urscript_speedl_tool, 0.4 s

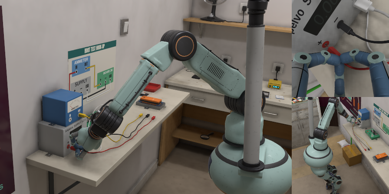R -218 609 1087, -50 74 46, 76 62 -17, 1, tips 0 -8 131, 9 2 134, -8 3 133. Base. Camera 644, 2 33 95, 100 -7 0

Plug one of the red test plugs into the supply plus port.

speedl(in_tool([-0.001, -0.013, 0.010, 0.00, 0.00, 0.00]), a=5)
rq_move(255)
set_thumb([0.000, 0.000, 0.000])
set_index([0.000, 0.000, 0.000])
set_middle([0.000, 0.000, 0.000])
set_base([0.000, 0.000, 0.000])
